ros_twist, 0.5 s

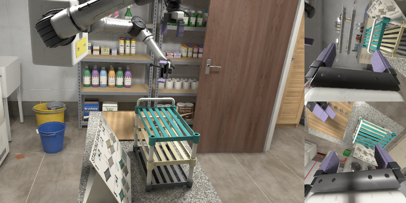R 511 75 1436, 1 2 -100, 69 -72 -1, 94. L 488 223 1200, -26 -97 1, 0 -1 -100, 94. Base. Camera 399 -1284 1567, 3 94 -34, 100 -1 7

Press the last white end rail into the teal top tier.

right_twist: {linear: {x: 0.000, y: 0.000, z: 0.000}, angular: {x: 0.00, y: 0.00, z: 0.00}}
right_gripper: {position: 0.094}
left_twist: {linear: {x: 0.000, y: 0.000, z: 0.000}, angular: {x: 0.00, y: 0.00, z: 0.00}}
left_gripper: {position: 0.094}
cmd_vel: {linear: {x: -0.021, y: 0.128}, angular: {z: 0.355}}
